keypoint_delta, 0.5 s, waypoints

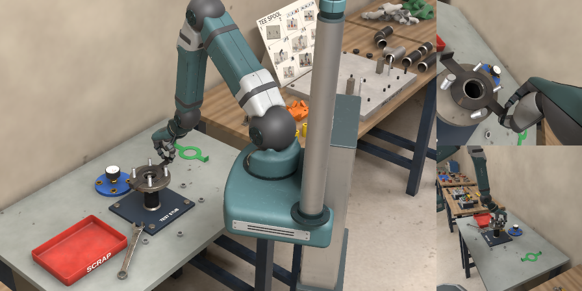R -161 1175 1709, 10 99 12, -77 0 64, 7, tips 15 30 124, 16 62 125, 7 43 71. Base. Camera 1333, 0 55 83, 100 0 0

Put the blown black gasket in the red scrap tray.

R480440480495500505505500495t502517494i503484494m500500496 B500500500
